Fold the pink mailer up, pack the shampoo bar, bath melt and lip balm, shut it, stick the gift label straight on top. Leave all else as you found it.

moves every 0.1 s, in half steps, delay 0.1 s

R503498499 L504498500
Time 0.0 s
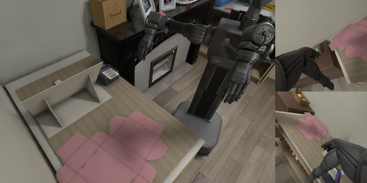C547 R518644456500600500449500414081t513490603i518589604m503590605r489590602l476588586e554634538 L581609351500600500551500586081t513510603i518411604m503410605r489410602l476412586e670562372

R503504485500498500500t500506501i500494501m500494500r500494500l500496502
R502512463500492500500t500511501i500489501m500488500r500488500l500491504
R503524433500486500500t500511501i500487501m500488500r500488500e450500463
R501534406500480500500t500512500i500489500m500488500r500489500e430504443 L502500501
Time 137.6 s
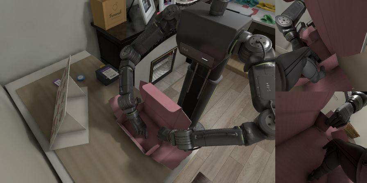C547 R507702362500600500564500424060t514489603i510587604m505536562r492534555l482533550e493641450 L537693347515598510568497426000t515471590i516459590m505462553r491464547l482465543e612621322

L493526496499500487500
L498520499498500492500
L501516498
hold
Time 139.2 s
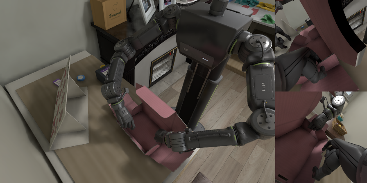C547 R485680359501600500559500419032t513508593i513569592m505536562r492534556l482533550e486629447 L536694346521597510567493426000t515471590i517459589m505463552r491464547l482465543e608621323

R443574492t500509499i501491498m500500498r500500498l500500499
R484580506501504503500t500501499i501498499m500501500r500499500l501500500
R514568519t500501498m500500501r500500501l501500500
R534540529t500500499i501497499m500500501r500500501l500501500
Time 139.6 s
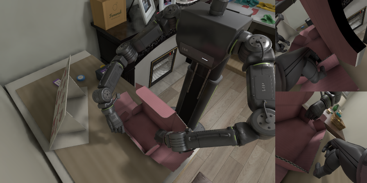C547 R479690359501600501557500418025t513513591i514565591m505537562r492533555l483533550e489632443 L536694346521597510567493426000t515471590i517459589m505463552r491464547l482465543e608621323

R542514534t500500499i499501500l499500500e488514552
R544500535i499501500e484508554
R538492529e485502545
R516476513i500501500l501500500
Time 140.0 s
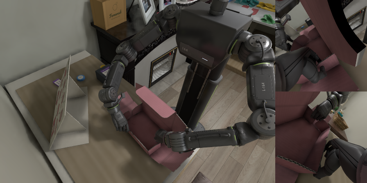C547 R485692364500600500556501417025t513513590i513565591m505537563r492534556l481533550e487634451 L536694346521597510567493426000t515471590i517459589m505463552r491464547l482465543e608621323

R489454498t500497500i500503500
R476424508497506498500t502492503i499506503
R473406535493512496500t501492503
R476406577485522493500t500496502
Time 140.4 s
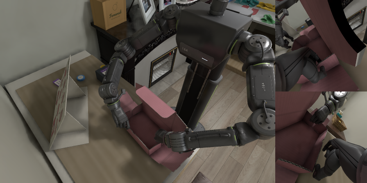C547 R482681366501600498553498416035t514506593i512571594m505537563r492534556l482533550e484631455 L536694346521597510567493426000t515471590i517459589m505463552r491464547l482465543e608621323

R478418612480532490500t499499501
R480432635476538489500e485474686
R481440643477540488500t500503498i501498497e499462693
R477450647477536488500t501507497i501496497
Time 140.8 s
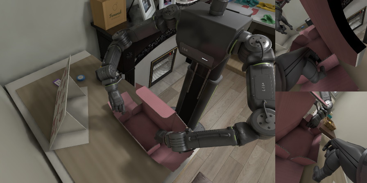C547 R479671383504599487538487409035t513507593i512571594m505537563r492534556l482533550e481627481 L536694346521597510567493426000t515471590i517459589m505463552r491464547l482465543e608621323

R471462648477530488500i500496498
R459484645480520490500t500501500i499500500
R447506642484512492500t500505499i501494499m500500499r500500499l500500499
R443526632t500502500i501498500m501500500r500500499l500500501
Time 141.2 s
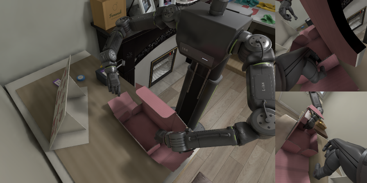C547 R474667405507597476525475407028t513512591i513567592m505537562r492534556l482533550e486619505 L536694346521597510567493426000t515471590i517459589m505463552r491464547l482465543e608621323

R445542619497506498500t500505499i501495499m500500499l500500499
R463550590506510502500t500511497i501491497m500500498r500500498l500500498
R483550560514514504500t500500499i500498500m499500500r500500501l501500500
R495538533514512504500t500497500i499502501m500500501r500500501l500500501
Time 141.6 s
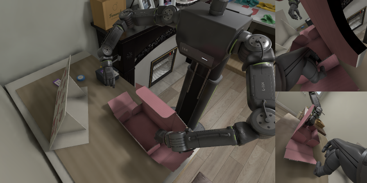C547 R467673420506597475521475406015t513520589i514559590m505537561r492534554l482533548e490615515 L536694347521597510567493426000t515471590i517459589m505463552r491464547l482465543e608621323

R500522514511508502500i499505502
Rt500497501
hold
hold
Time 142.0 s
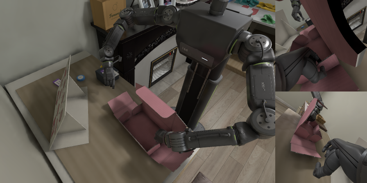C547 R467676423504598479518479404023t513515590i513564592m505537562r492534555l482533550e490614515 L536694347521597510567493426000t515471590i517459589m505463552r491464547l482465543e608621323

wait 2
Rt500499503i500503504m500500503r500500501
Rt500493510i500511511m499502517r500498510l501498505
Rt501483513i501520513m498521536r498510534l501500521
Rt501478510i503521508m498541538r498533545l498520538
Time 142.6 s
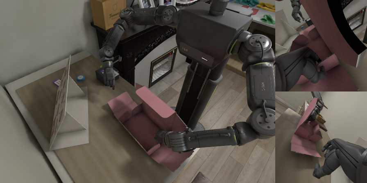C547 R467676423504598480518479404038t514507600i513576603m504539581r492532568l483531557e490614515 L536694347521597510567493426000t515471590i517459589m505463552r491464547l482465543e608621323

Ri505512502m499549525r497555535l492548533
Rt499491500i504504499m500535508r499542516l493549517
Rt498496499m500518500r500523501l497534500
Rr501511498l500515495
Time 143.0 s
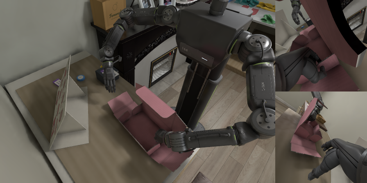C547 R467676423504598480518479404081t514490604i518588604m503587605r489582604l476580590e490614515 L536694347521597510567493426000t515471590i517459589m505463552r491464547l482465543e608621323

Ri500501500r500508498l501507497
Rt500504501i500492501m500495500r500499499l501492503
Rt500510501i500486501m500489500r500490499
Rt500512501i500486501m500487500r500489500
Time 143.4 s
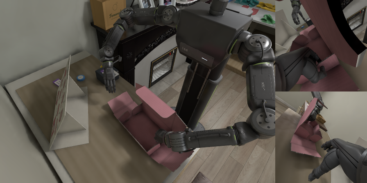C547 R467676423504598480518479404076t513494604i518581605m503584605r489584602l477578590e490614515 L536694347521597510567493426000t515471590i517459589m505463552r491464547l482465543e608621323

Rt500512500i500496500m500489500r500490500
Rt500505500i500497500m500495500r500495500l500499501
Ri500501500m500499500r500496500
Rt500507500i500495500m500498500
Rt500501500i500499500m500499500
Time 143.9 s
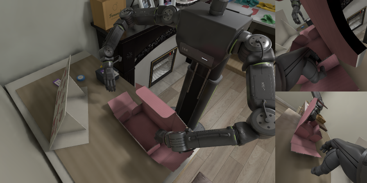C547 R467676423504598480518479404059t513503605i518575605m503575605r490574602l477575592e490614515 L536694347521597510567493426000t515471590i517459589m505463552r491464547l482465543e608621323

Rt500507500i500497500m500498500
Rt500499500i500501500
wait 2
R501508498t500504500i500496500m500496500r500496500l500496500
R499532502497500501500m500495500r500495500l500495500
R497560505496500500500i500496500m500495500r500495500
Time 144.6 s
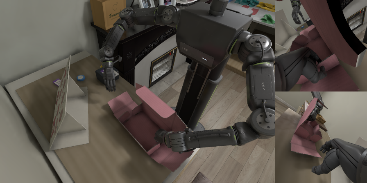C547 R467678422504598479518479404048t513509605i518570606m503570605r490571602l477571592e490615515 L536694346521597510567493426000t515471590i517459589m505463552r491464547l482465543e608621323

R495582508494500498500t500504500i500495500m500495500r500495500l500496500
R497592508491500499500t500504500m500496500r500495500l500496500e511552483
R501594503491500499500t500502500i500499500m500499500
R511582490493500500500t500502500i500499500
